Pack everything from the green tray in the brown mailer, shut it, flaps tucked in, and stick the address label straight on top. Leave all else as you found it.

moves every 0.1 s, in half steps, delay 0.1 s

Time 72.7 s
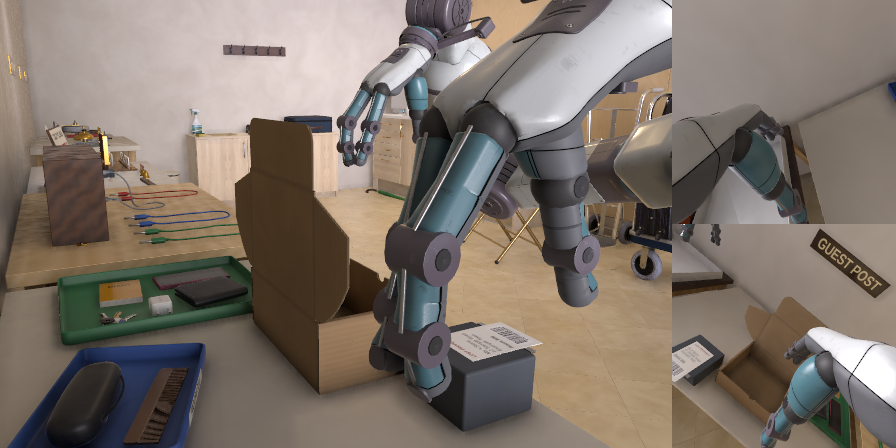C513 R523524471500600501420501440119t521486652i530630654m506630655e590550550 L522529319500600500580500560119t522514652i530370654m506370654e629502263

hold
L514500493
L536502484499500502500
L564502473498500504500
L588502464497500505500e578504453
L601502459496500505500
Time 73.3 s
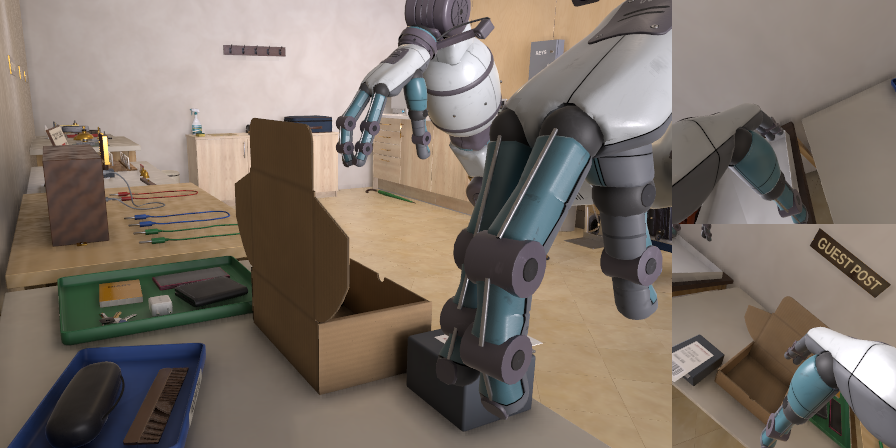C513 R523524471500600500420501440119t521486652i530630654m506630655e590550550 L531529315498600499580502560119t522514652i530370654m506370654e635503258

L605502456496500503500
L605502456496502503500
L602504457496502503500e607508460
L602504457498500504500e614504465
L605502456498500504500
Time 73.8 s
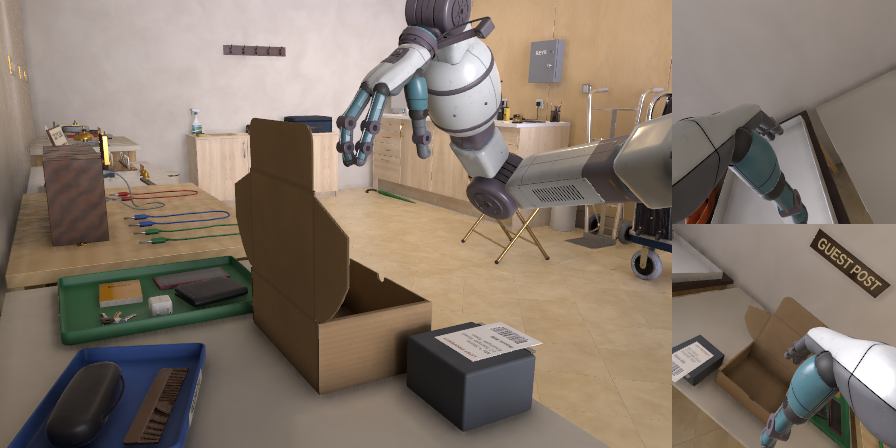C513 R523524471500600500420501440119t521486652i530630654m506630655e590550550 L559530303493600495580509559119t522514652i530370654m506370654e663506245

L605504456496500503500
L600502456496500503500
L585502465497500501500
L566500473499500502500e585506498
L538502485e555500500
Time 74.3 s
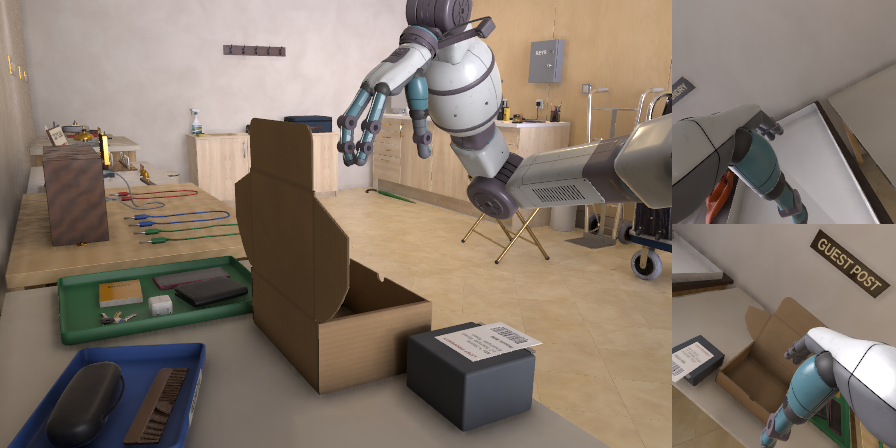C513 R523524471500600500420500440119t521486652i530630654m506630655e590550550 L585530292488599492580514559119t522514652i530370654m506370654e695510239

hold
hold
hold
L501500498
hold
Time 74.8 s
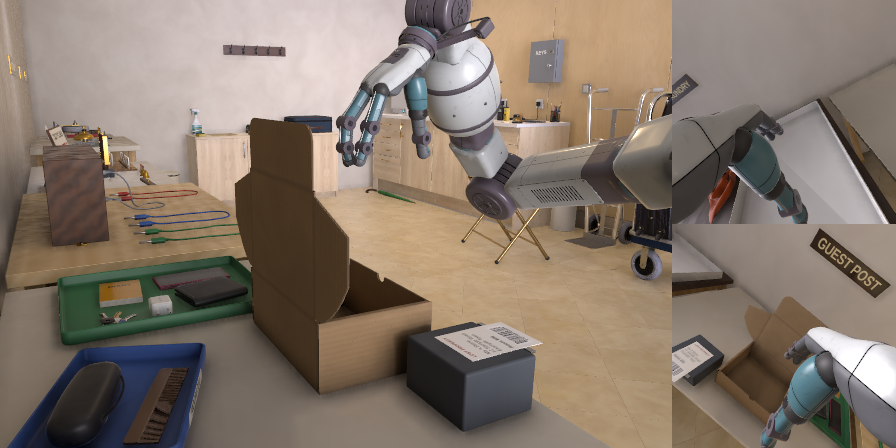C513 R523524471500600500420501440119t521486652i530630654m506630655e590550550 L588530291489599492580514559119t522514652i530370654m506370654e702510239

B499498500
B499494500
B499491500
L498500504498500499500 B498489500
B497487500
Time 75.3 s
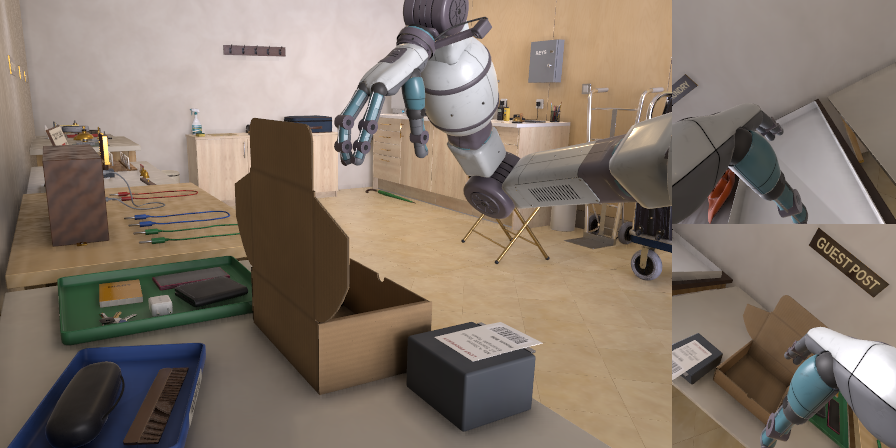C513 R522524473500600501420501440119t521486652i530630654m506630655e589550552 L587530293489599492580514559119t522514652i530370654m506370654e701510241

B497485500
B496482500
L497500501 B496480500
B495478500
B495476500
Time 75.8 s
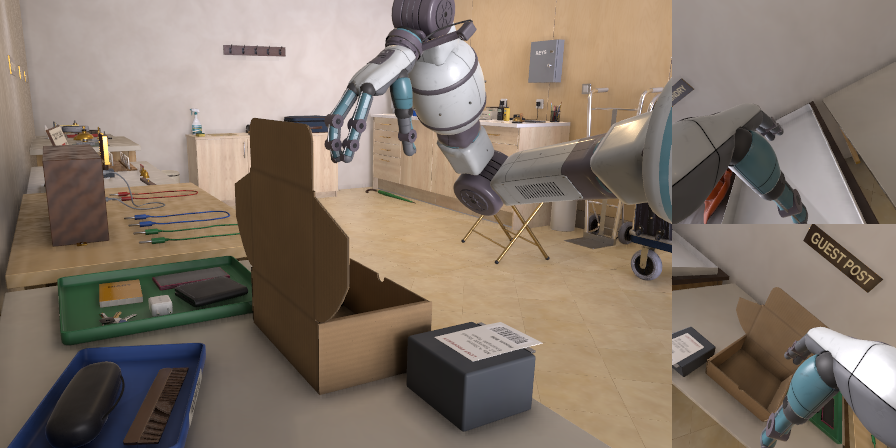C513 R518524482500600501420501440119t521486652i530630654m506630655e585550560 L583530302489599492580514559119t522514652i530370654m506370654e697510249

B494473500
B494471500
B494470500
B494468500
L500500500 B493466500
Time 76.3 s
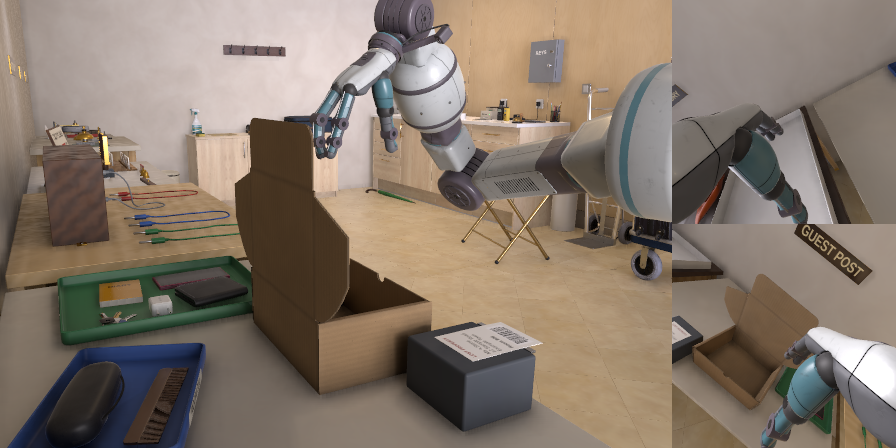C513 R511524496500600501420501440119t521486652i530630654m506630655e579550574 L576530316489599492580514559119t522514652i530370654m506370654e690510263

B493465500
B492464500
B492463500
B492462500
B492462499
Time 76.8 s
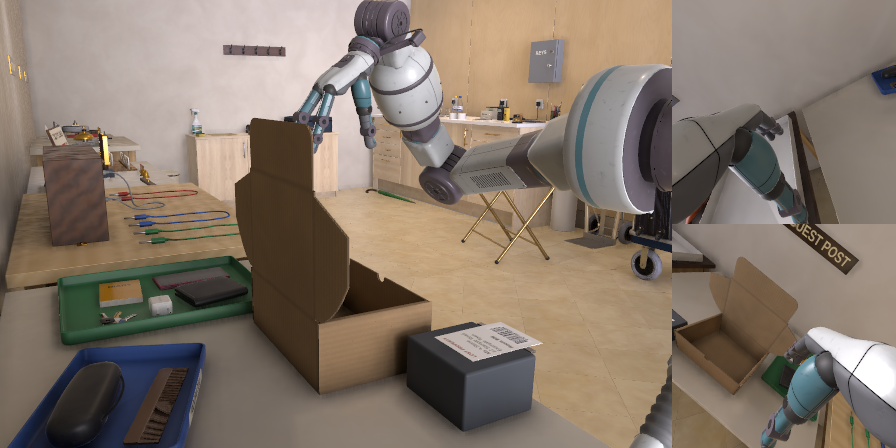C513 R503524514500600501420501440119t521486652i530630654m506630655e571550592 L568530334489599492580514559119t522514652i530370654m506370654e682510281

B492461499
B492460500
B492460500
B492460500
B492460500
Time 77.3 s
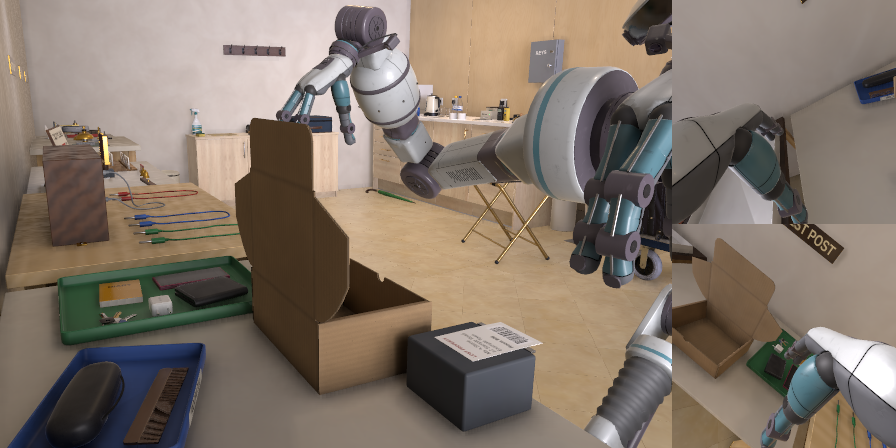C513 R494524535500600501420501440119t521486652i530630654m506630655e562550612 L558530355489599492580514559119t522514652i530370654m506370654e673510300

B492460500
B492461500
B492462500
B492463500
B492463500
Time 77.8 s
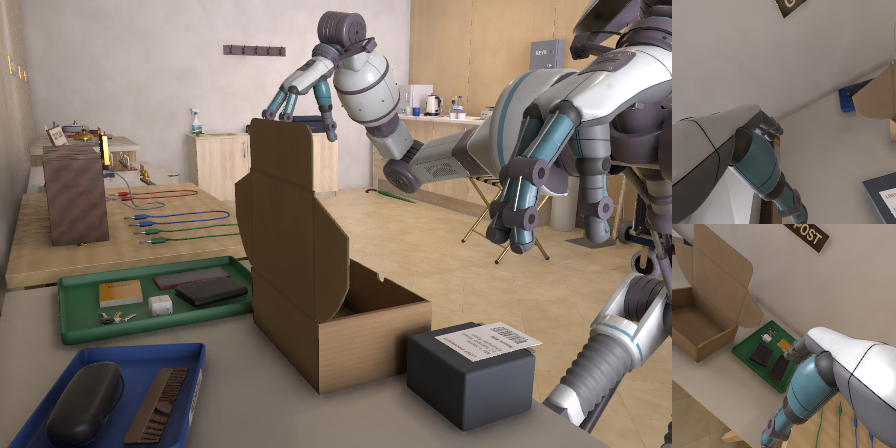C513 R484524554500600500420501440119t521486652i530630654m506630655e552550632 L549530374489599492580514559119t522514652i530370654m506370654e663510320

B493464500
B493466500
B493467500
B493469500
B494471500
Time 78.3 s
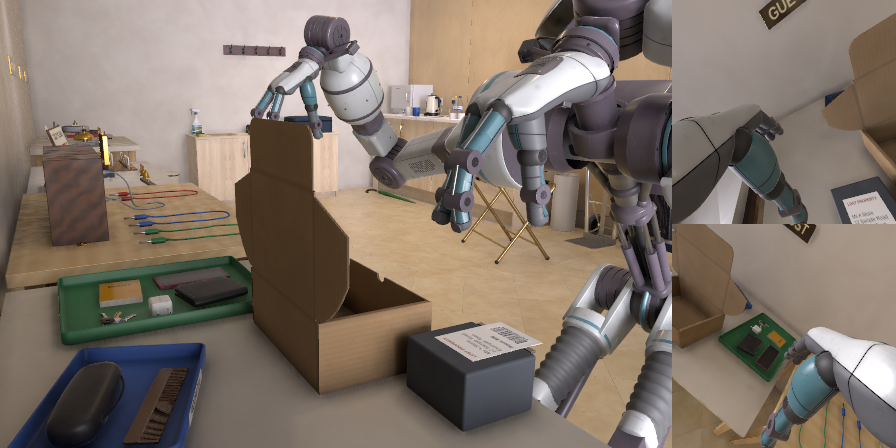C513 R476524572500600500420501440119t521486652i530630654m506630655e544550650 L541530392489599492580514559119t522514652i530370654m506370654e655510338

B495472500
B495474500
B495476500
B495479500
B496481500
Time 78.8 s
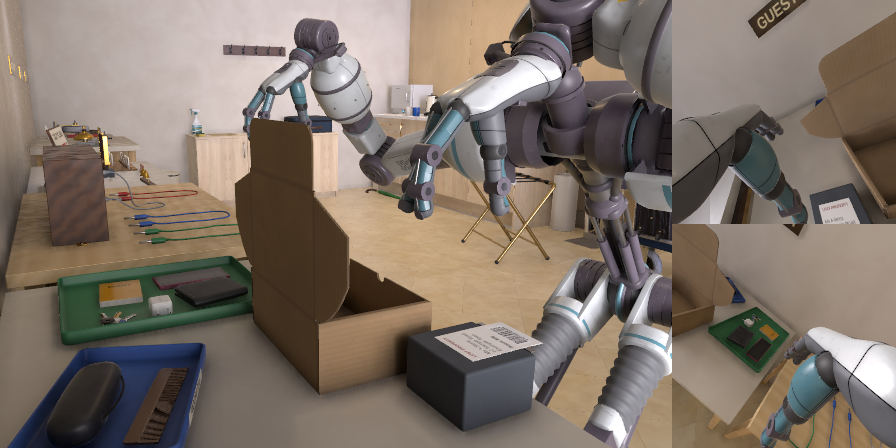C513 R470524585500600500420501440119t521486652i530630654m506630655e538550663 L534530405489599492580514559119t522514652i530370654m506370654e649510352

B497483500
B497485500
B497488500
B498491500
B499494500
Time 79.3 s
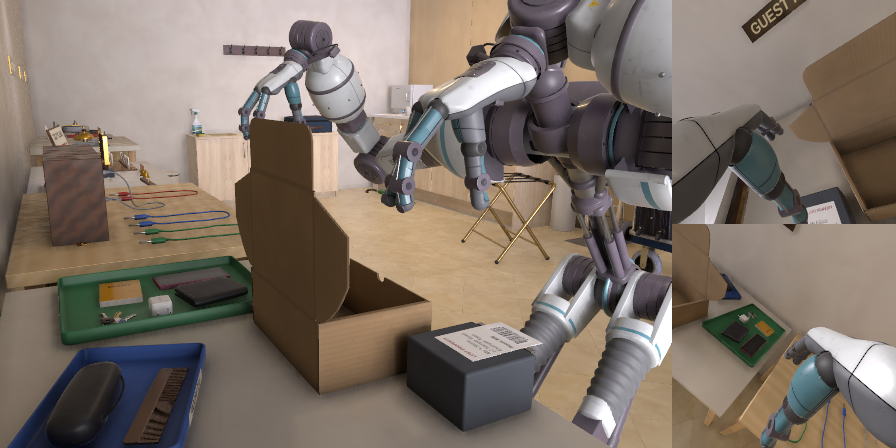C513 R467524593500600500420501440119t521486652i530630654m506630655e534550672 L531530413489599492580514559119t522514652i530370654m506370654e645510360

B499496500
hold
hold
hold
hold
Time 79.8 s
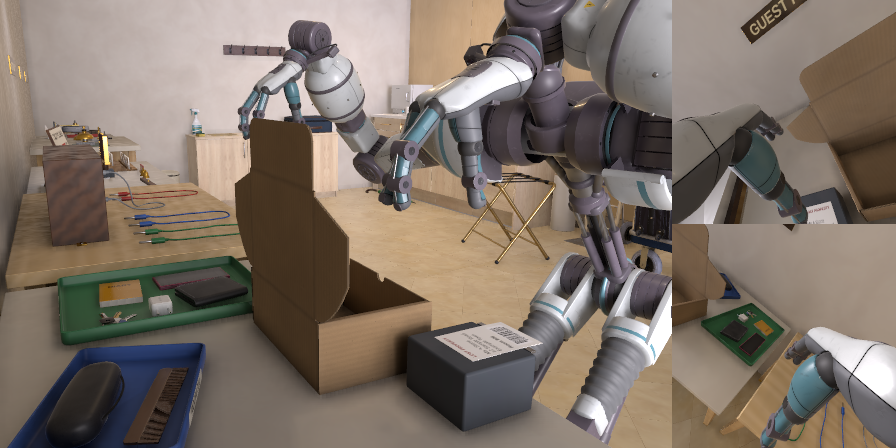C513 R466524594500600500420501440119t521486652i530630654m506630655e533550673 L531530414489599492580514559119t522514652i530370654m506370654e644510362

hold
hold
R487510485500494500500
R472520465500486500500
R455532446500478500500
R443538433500472500500
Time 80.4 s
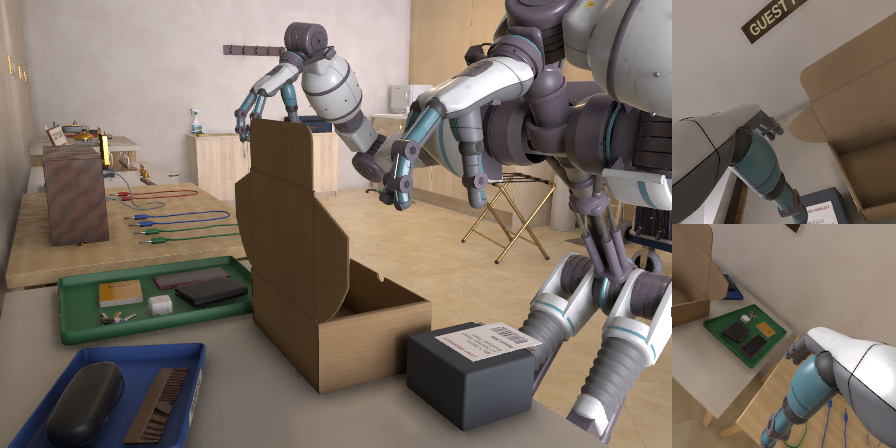C513 R463526590500600501423501436119t521486652i530630654m506630655e532549673 L531530414489599492580514559119t522514652i530370654m506370654e644510362

R439542427500468500500
R440544425497468501500
R441544424497468501500
R439544423499468502500
R436544424498468504500
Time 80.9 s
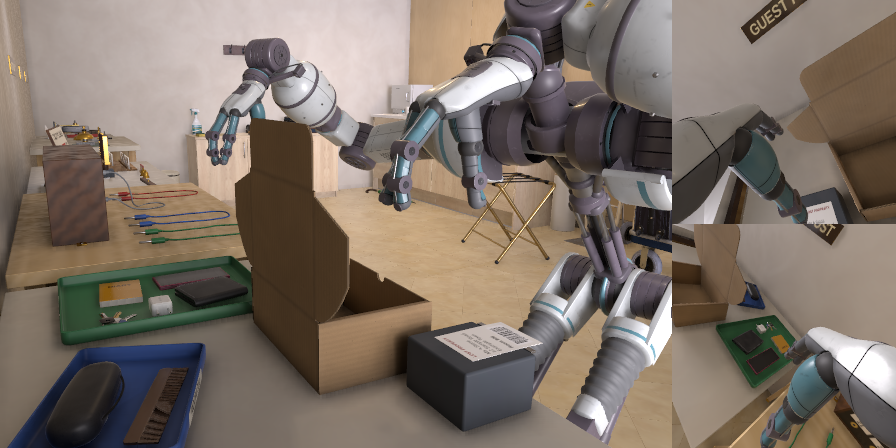C513 R448537571501600501445501417119t521486652i530630654m506630655e520539670 L531530414489599492580514559119t522514652i530370654m506370654e644510362

R438544425496468503500
R438544425497468501500
R438544425499468502500
R439544423499468502500
R437544422497468501500
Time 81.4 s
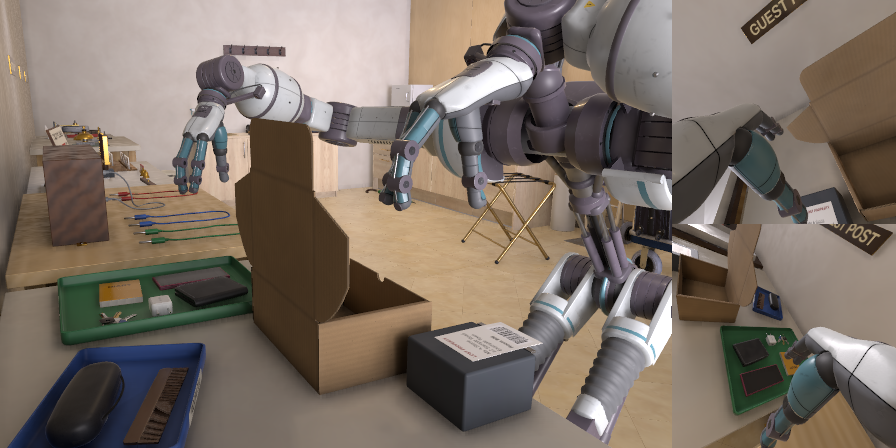C513 R431549551501600501472501404119t521486652i530630654m506630654e504522660 L531530414489599492580514559119t522514652i530370654m506370654e644510362

R437542422497468501500e429438429
R439542423499468502500
R439546423499468502500
R437544422497468501500
R439544423499468502500
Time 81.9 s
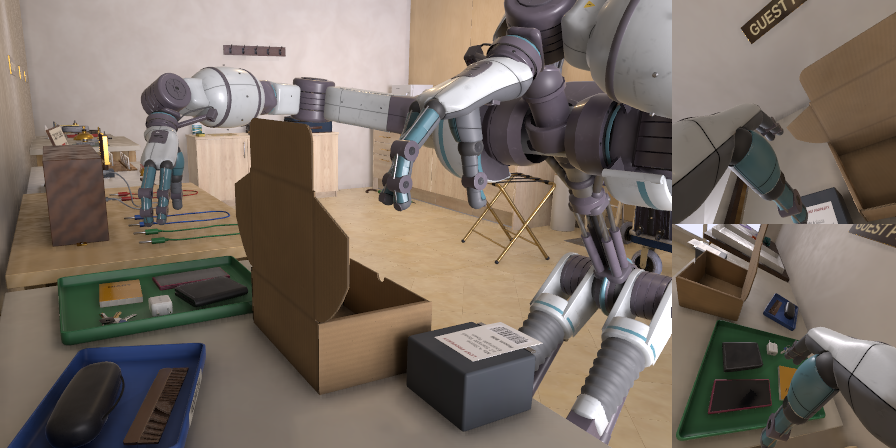C513 R414561530501600500503500400119t521486652i530630654m506630654e484505639 L531530414489599491580514559119t522514652i530370654m506370654e644510362

R440542425499470502500
R442542426499470502500
R445540430499472502500
R456532444499478502500
R470524461499484502500
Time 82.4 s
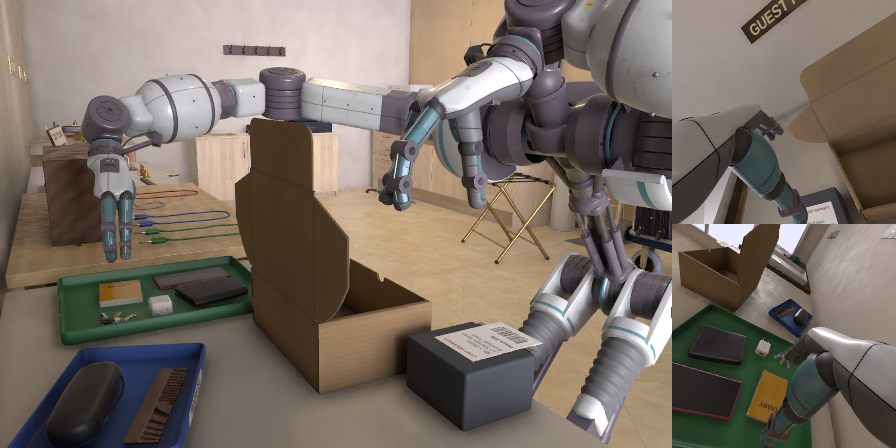C513 R398573510502600499531499405119t521486652i530630654m506630654e467502607 L531530414489599492580514559119t522514652i530370654m506370654e644510362

R484510482
R495502496501498503500
hold
hold
R505514503
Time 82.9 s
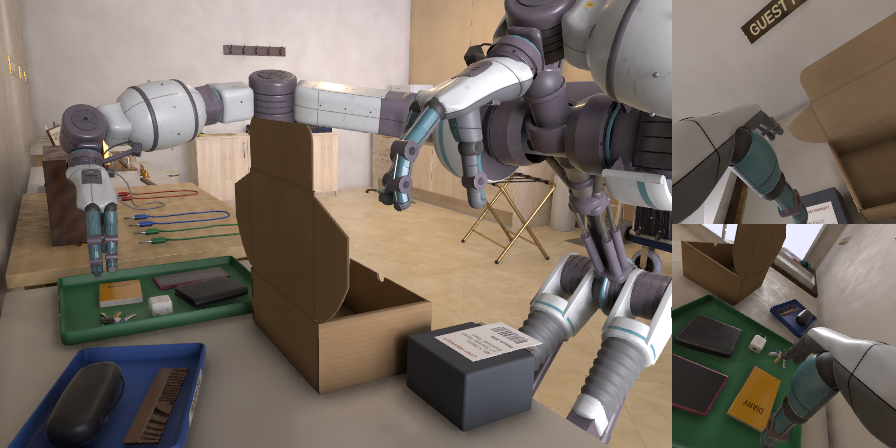C513 R394576505501600499538499408119t521486652i530630654m506630654e464504597 L531530414489599492580514559119t522514652i530370654m506370654e644510362

R513530506
R520548509
R522558510
R516558508
R507548503
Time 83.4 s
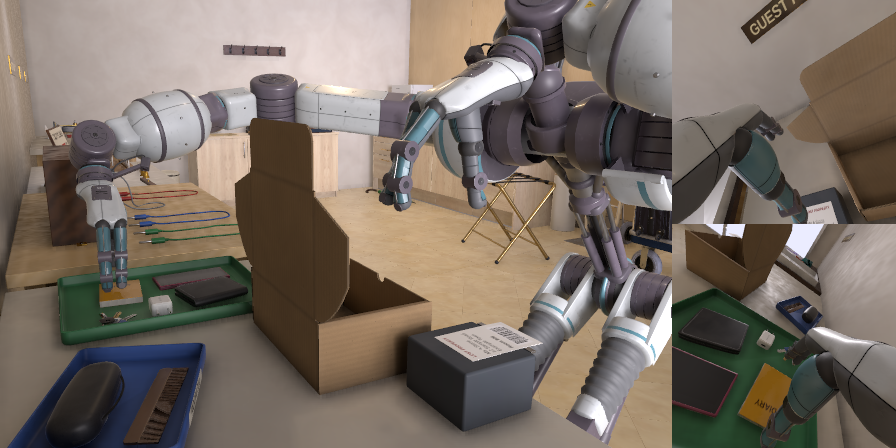C513 R398585506500600499538499408119t521486652i530630654m506630654e464507601 L531530414489599492580514559119t522514652i530370654m506370654e644510362

R504534500
R500522500
R500510500
hold
hold
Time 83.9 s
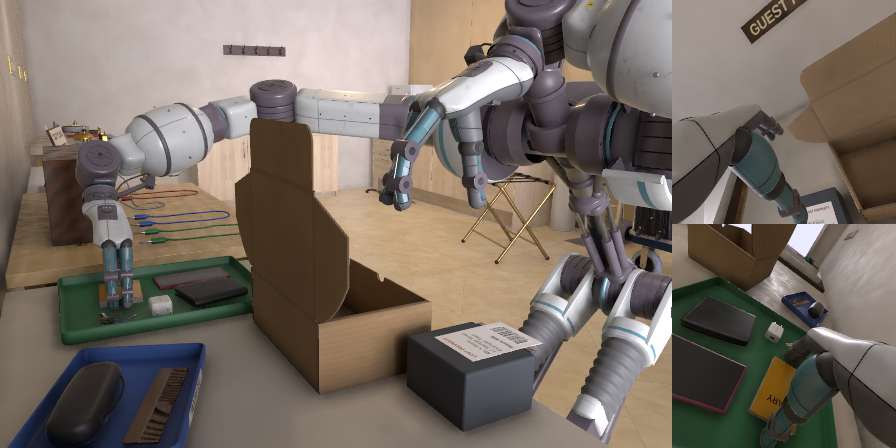C513 R399593507500600499538498408119t521486652i530630654m506631654e464510601 L531530414489599492580514559119t522514652i530370654m506370654e644510362

hold
Rt500503501i500497501m500496500
Rt500505501i500495501m500494500
hold
Rt500504501i500495500m500493501
Rt500506501i500495500m500493501
Rt500507501
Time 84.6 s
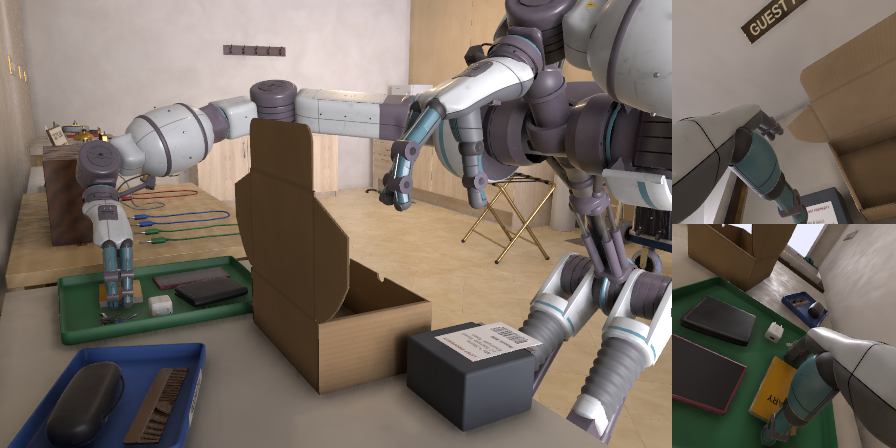C513 R399593506500600498538498408115t521490653i530624655m506627654e464510601 L531530414489599492580514559119t522514652i530370654m506370654e644510362

Ri500496500m500494500
Rt500505500i500496500m500494500
Rt500505500i500496500m500494500
Rt501500500i500501500m500494501
Rm500494501
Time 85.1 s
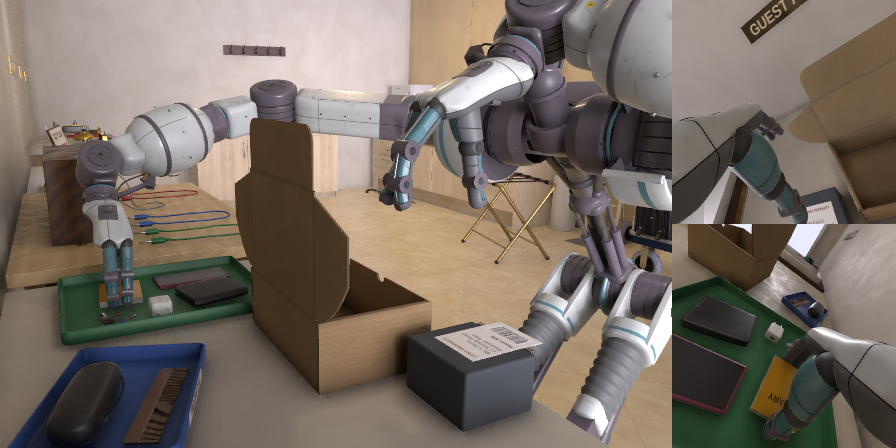C513 R399593506500600499538499408104t521495653i530617655m506621654e464510601 L531530414489599492580514559119t522514652i530370654m506370654e644510362

Rt500500501m500494501
hold
Rm500495500
Rt500502500i500499500m500499500
Rt500507501i500495501m500498500
Rt500513502i500492501m500496500
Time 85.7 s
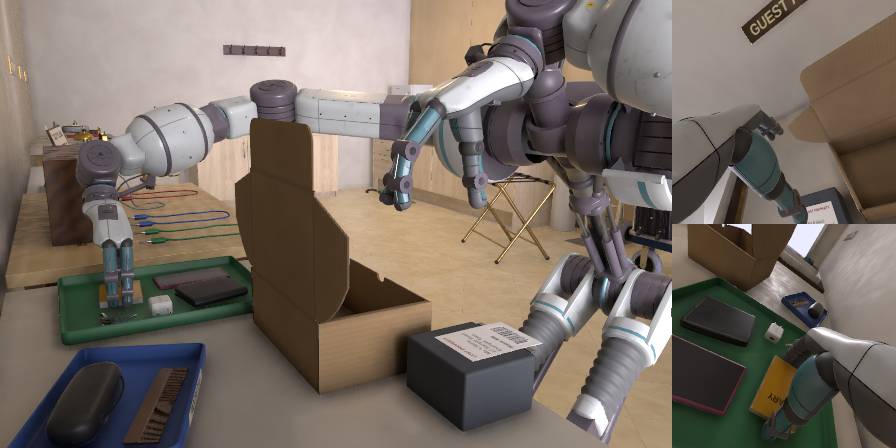C513 R399593506500600498538498408104t521494654i530619655m506618654e464510601 L531530414489599492580514559119t522514652i530370654m506370654e644510362

Rt500515502i500491501m500494500
hold
hold
R500504500m500494501
R500500500
R502486501
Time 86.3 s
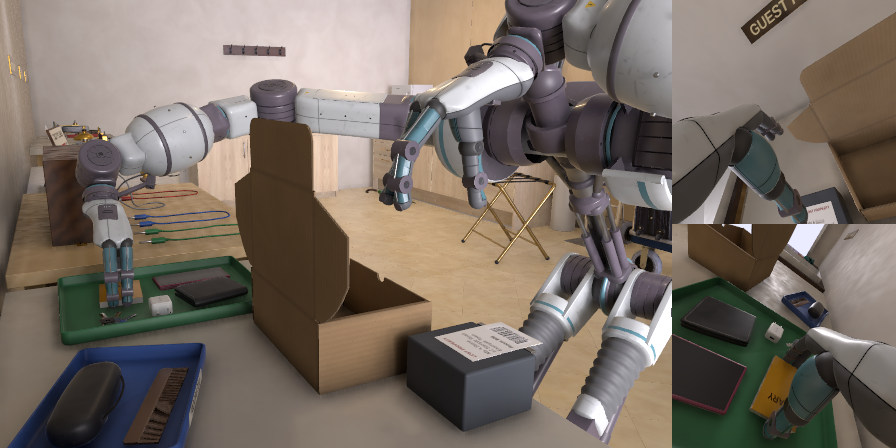C513 R399593506500600499538499408100t521496654i530617655m506617654e464510601 L531530414489599492580514559119t522514652i530370654m506370654e644510362

R502464501
R516444503
R540432510
R565438517
R587452521500498500500
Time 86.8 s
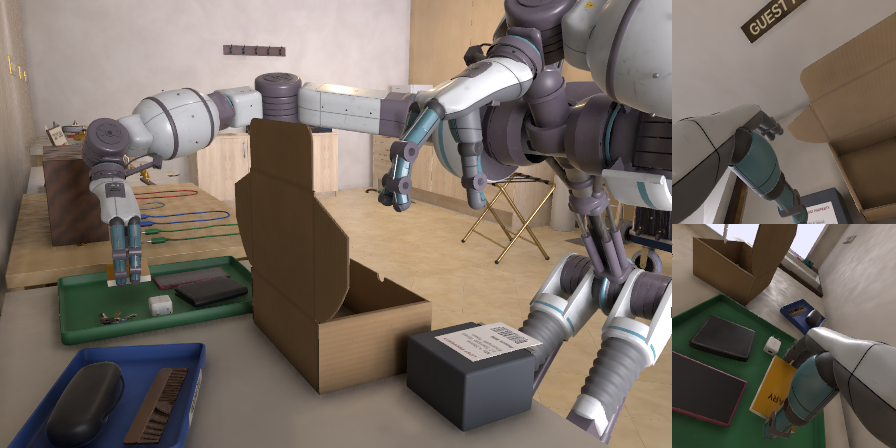C513 R405581508500600499538499408100t521496654i530617655m506617655e466505607 L531530414489599492580514559119t522514652i530370654m506370654e644510362

R599464524e537498581
R603468526499498497500
R603468524499498497500
R603466524499496497500
R603466524
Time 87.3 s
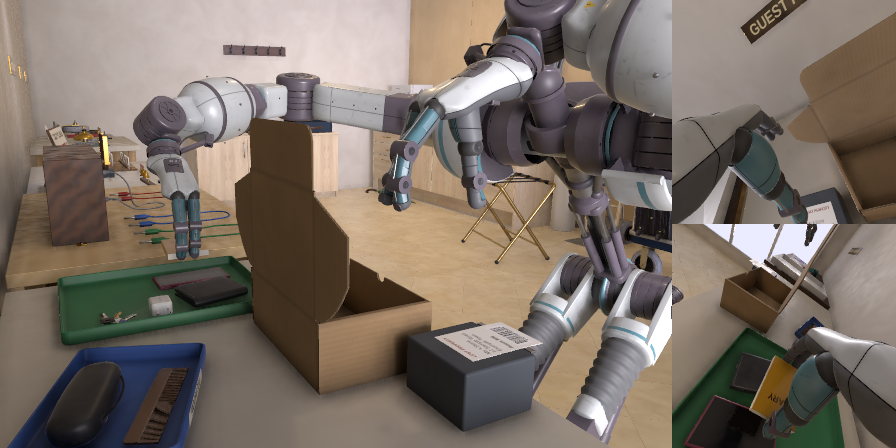C513 R432571514499600499540499408100t521496654i530617655m506617655e477504628 L530530414489599492580514559119t522514652i530370654m506370654e644510362

R603466524
R603468515501496498500
R604472500501494498500
R595482472500494496500
R580492438500496496500
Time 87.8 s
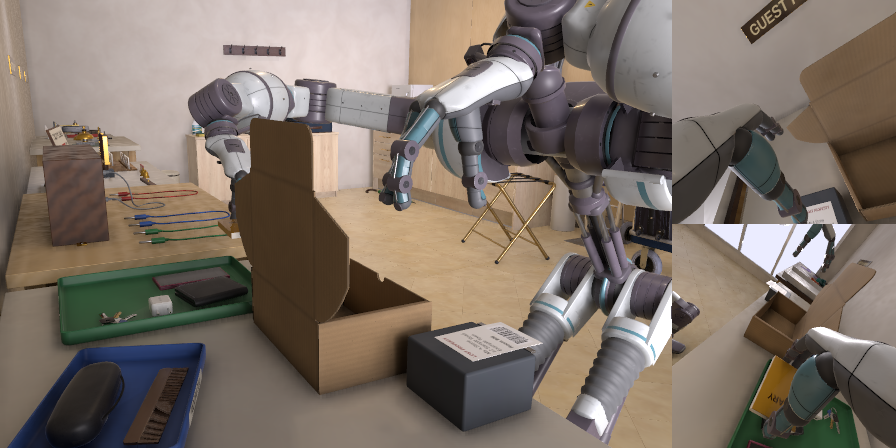C513 R460562517499600499543499410100t521496654i530617655m506617655e487507643 L531530414489599492580514559119t522514652i530370654m506370654e644510362

R567498414e465468448
R562500405e458468434
R560502405e459462428
R562500405498498499500e461460424
R562500405t501514502e462460416
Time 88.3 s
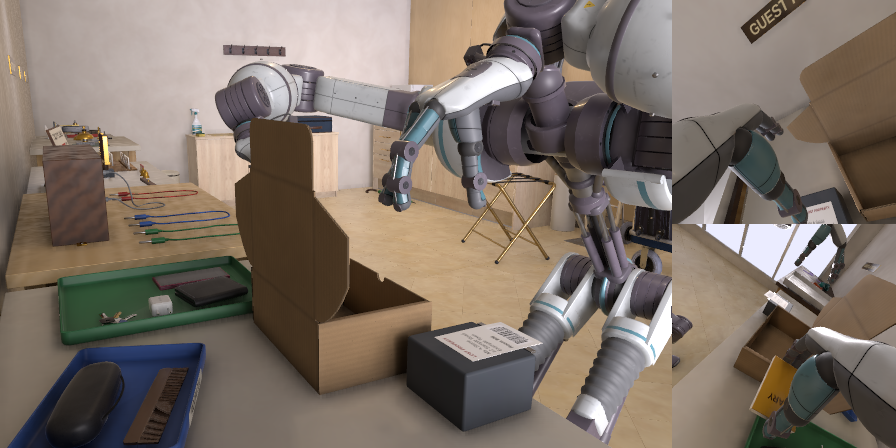C513 R478562495501600500544500410100t521496654i530617655m506617655e479499629 L531530414489599492580514559119t522514652i530370654m506370654e644510362

R560500405e465462410
R560502405
R561500403
R560500405
R559500406
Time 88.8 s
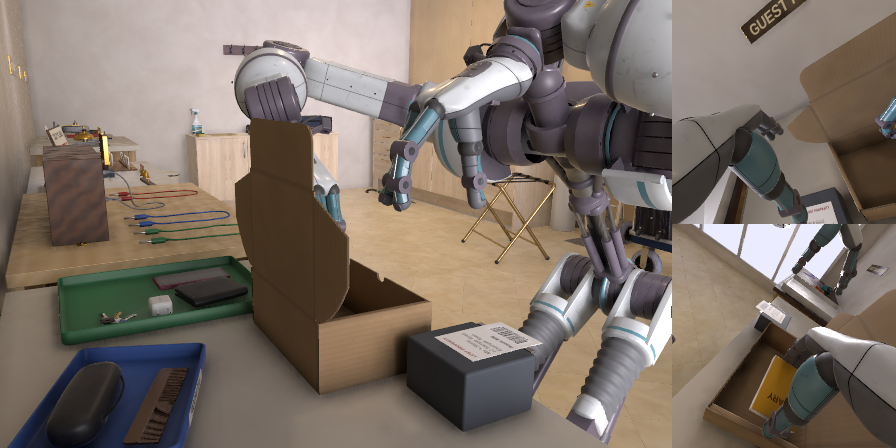C513 R495562469501600500545500411100t522496654i530617655m506617655e469487604 L531530414489599492580514559119t522514652i530370654m506370654e644510362

R552500418
R539500436
R523500460
R510500483
hold
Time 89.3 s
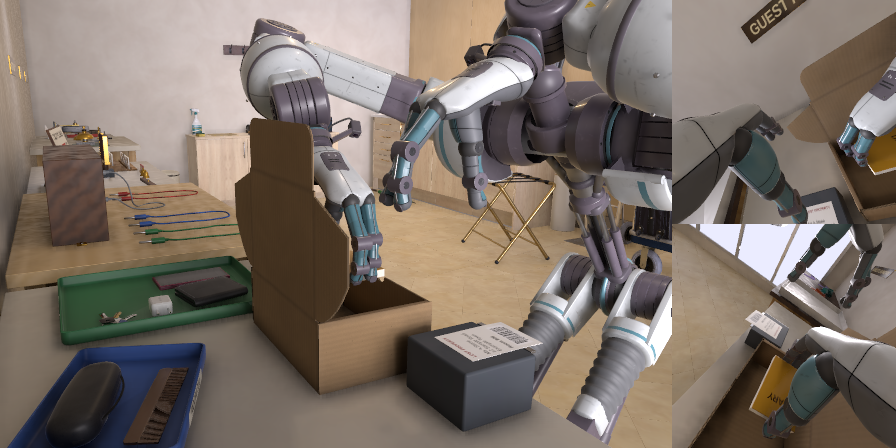C513 R505562452501600500545500411100t522496654i530617655m506617655e467478582 L531530414489599492580514559119t522514652i530370654m506370654e644510362

hold
hold
R501516494
R502536490
R502560490e489524477
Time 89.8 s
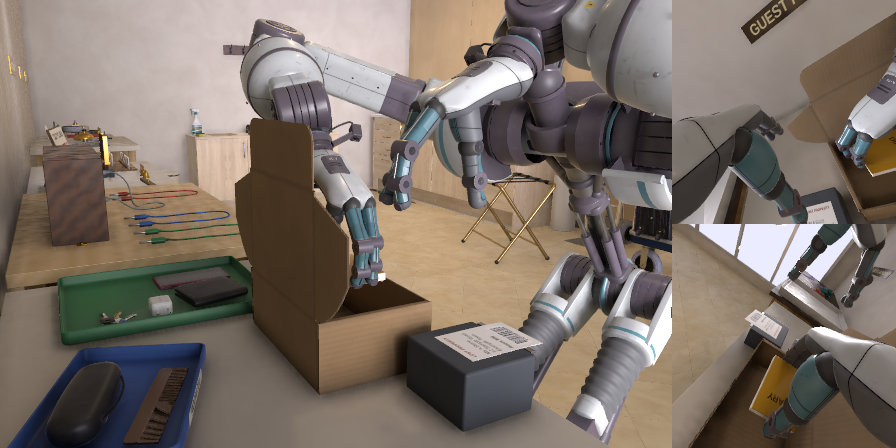C513 R506565452501600499545499411100t522496654i530617655m506617655e467478581 L531530414489599492580514559119t522514652i530370654m506370654e644510362

R501574494
R499582497
R500580500
R500568500
R500554500
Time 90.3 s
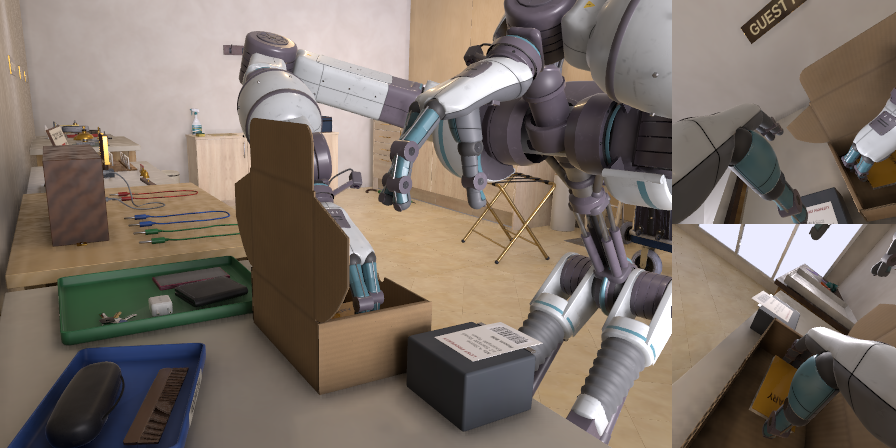C513 R506585451501600500545499411100t522496654i530617655m506617655e464485574 L531530414489599492580514559119t522514652i530370654m506370654e644510362

R500540500
R500528500
R500514500
hold
hold
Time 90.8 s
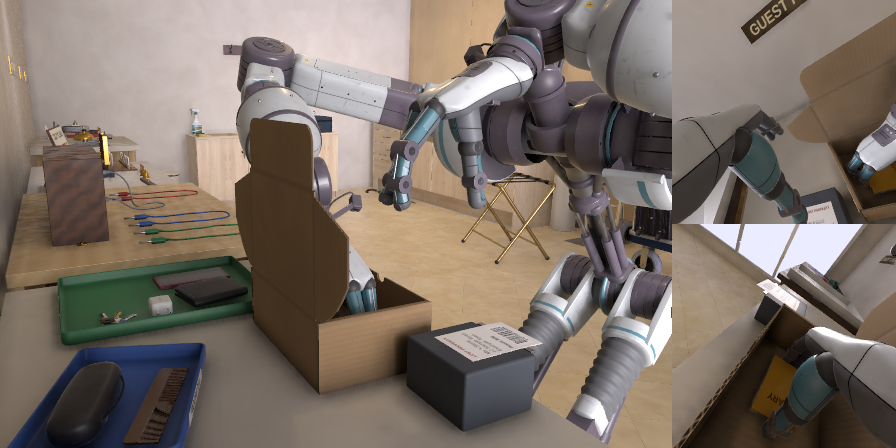C513 R506593451501600499545499411100t522496654i530617655m506617655e463489571 L531530414489599492580514559119t522514652i530370654m506370654e644510362

R500502500
Rt500510501i500494501m500496500
Rt500503500i500498500m500499500
Rt500499500i500501500m500501500
hold
Ri500501500m500501500
Rt500500501i500501500m500502500
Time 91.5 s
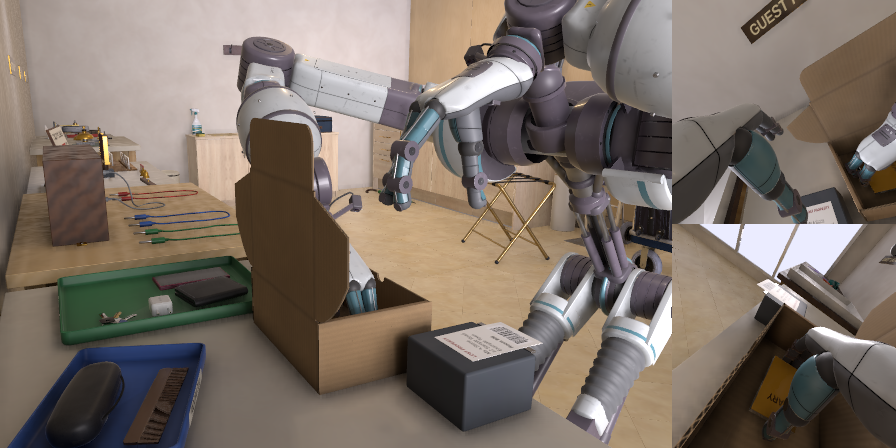C513 R506593451501600499545499411104t522494653i530618655m506617654e463489571 L531530414489599492580514559119t522514652i530370654m506370654e644510362

Rt500498500i500503500m500504500
Rt500494499i500503501m500510500
Rt500493498i500504500m500511500
Rt500493498i500505500m500510500
Rt500497499m500506500
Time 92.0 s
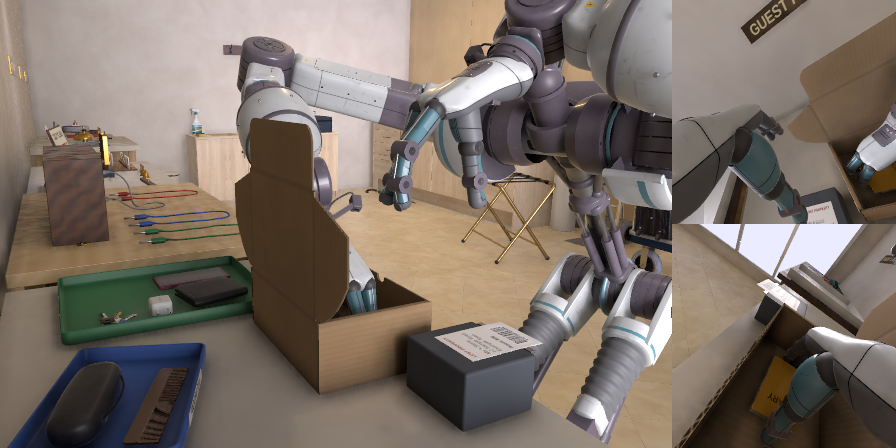C513 R506593451501600499545499411117t521488652i530623655m506628654e463489571 L531530414489599492580514559119t522514652i530370654m506370654e644510362

R500500500t500501500i500503499
R500498500
R500496500t500503501m500500499
R500488500m500498500
R500470500m500497500
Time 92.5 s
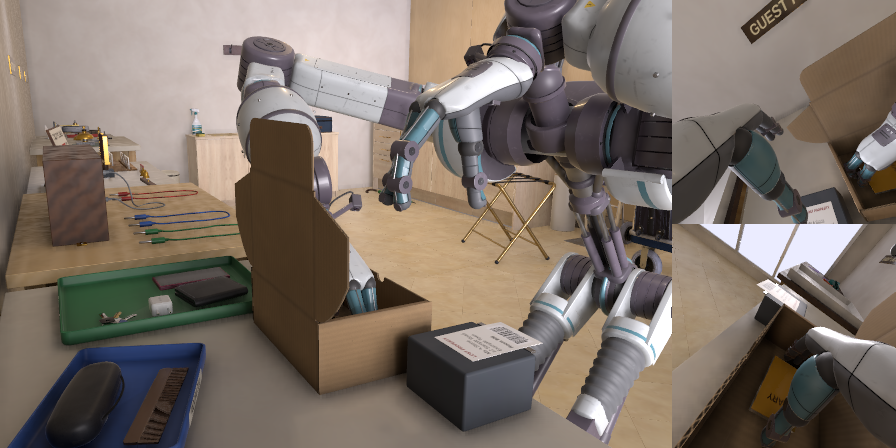C513 R506592451501600499545499411119t522488652i530626654m506631654e463489571 L531530414489599492580514559119t522514652i530370654m506370654e644510362

R500450500m500497500
R500426500
R500410500
R499404502m500499500
R496408509500500500500
